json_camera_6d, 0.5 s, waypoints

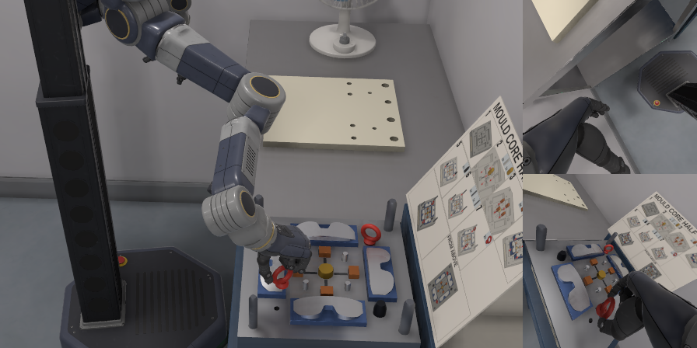R 38 178 1316, -2 78 62, 87 -29 39, 24, tips 15 19 124, 15 73 125, 6 44 63, -10 42 56, -22 42 51. L -273 -293 2026, -69 54 49, -72 -41 -56, 96, tips 15 12 123, 21 -106 124, 4 -106 125, -13 -107 122, -28 -104 102. Base. Camera 1087, 1 -79 -62
{"right": {"position": [0.038, 0.178, 1.316], "rotation": [-0.492, -0.547, 0.677, 0.871, -0.295, 0.394], "gripper": 0.024, "thumb": [0.015, 0.019, 0.124], "index": [0.015, 0.073, 0.125], "middle": [0.006, 0.044, 0.063], "ring": [-0.010, 0.042, 0.056], "little": [-0.022, 0.042, 0.051]}, "left": {"position": [-0.273, -0.293, 2.026], "rotation": [0.100, 0.736, -0.670, -0.720, -0.411, -0.559], "gripper": 0.096, "thumb": [0.015, 0.012, 0.123], "index": [0.021, -0.106, 0.124], "middle": [0.004, -0.106, 0.125], "ring": [-0.013, -0.107, 0.122], "little": [-0.028, -0.104, 0.102]}, "base": [0.000, 0.000, 0.000]}

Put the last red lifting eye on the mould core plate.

{"right": {"position": [0.031, 0.208, 1.324], "rotation": [-0.464, -0.557, 0.689, 0.886, -0.276, 0.374], "gripper": 0.009, "thumb": [0.016, 0.040, 0.120], "index": [0.017, 0.053, 0.120], "middle": [0.006, 0.044, 0.063], "ring": [-0.011, 0.042, 0.057], "little": [-0.022, 0.042, 0.051]}, "left": {"position": [-0.273, -0.293, 2.026], "rotation": [0.099, 0.736, -0.670, -0.720, -0.412, -0.559], "gripper": 0.096, "thumb": [0.015, 0.012, 0.123], "index": [0.021, -0.106, 0.124], "middle": [0.004, -0.106, 0.125], "ring": [-0.013, -0.107, 0.122], "little": [-0.028, -0.104, 0.102]}, "base": [0.000, 0.000, 0.000]}
